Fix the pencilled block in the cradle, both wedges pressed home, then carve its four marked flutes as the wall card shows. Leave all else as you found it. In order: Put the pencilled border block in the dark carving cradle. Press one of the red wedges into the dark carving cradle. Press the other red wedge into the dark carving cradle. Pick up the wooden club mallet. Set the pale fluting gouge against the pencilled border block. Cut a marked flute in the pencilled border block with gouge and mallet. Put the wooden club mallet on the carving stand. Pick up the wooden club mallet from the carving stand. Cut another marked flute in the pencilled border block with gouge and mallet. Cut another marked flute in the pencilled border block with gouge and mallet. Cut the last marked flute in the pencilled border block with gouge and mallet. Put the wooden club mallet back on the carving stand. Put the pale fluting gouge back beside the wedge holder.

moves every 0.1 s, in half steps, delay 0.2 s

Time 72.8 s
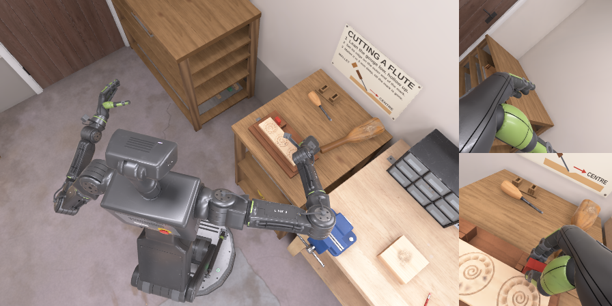C565 R570842416483595526574495567007t515536624i522558625m507558626r487551622l472554609e565771313 L376798460586495550551510414096t515512623i521394624m504394625r487393622l472396602e327826346

R499520498500500500500
R501524497
R501524497i497473486m500483490
Rt507545472i498473487m499486493r501497498
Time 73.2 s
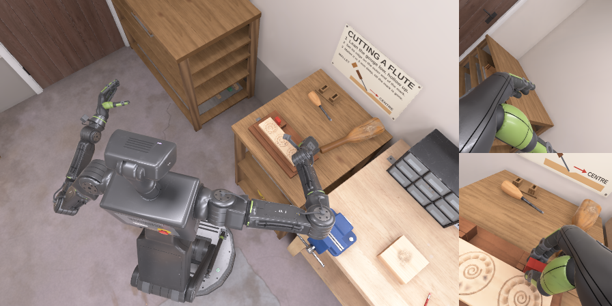C565 R569843416483595528574493567007t515536624i522558625m505558625r487551622l472554609e565772314 L376797460586495550551510414096t515512623i521394624m504394625r487393622l472396602e327826346

hold
Rm504487494r501495498
hold
R501514497
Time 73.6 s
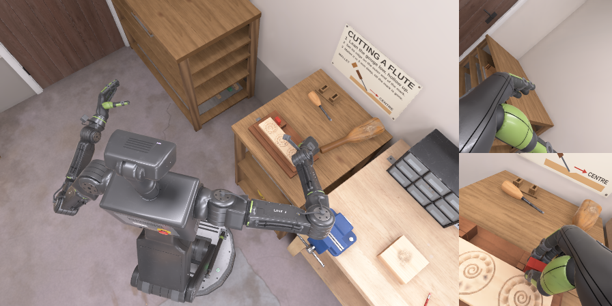C565 R569843416483595528573493567007t516537624i520559625m502558625r488552622l472554609e565772314 L376798460586495550551510414096t515512623i521394624m504394625r487393622l472396602e327826346

R501506497r501494497
R502498499
R502490499
R502490499
R502490499t506543473i499472486m502484492
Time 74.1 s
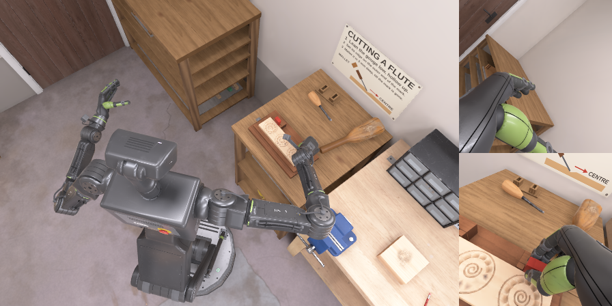C565 R569843416483595527573494568007t516537623i520559626m503558625r489548620l472554609e565771314 L376798460586495550551510414096t515512623i521394624m504394625r487393622l472396602e327826346

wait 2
R502494499
R502498499t504535483i498478491m502488495
Rt501513496i499493498m501496499
Rt500499500i501501500m499501500r500501500l500501500
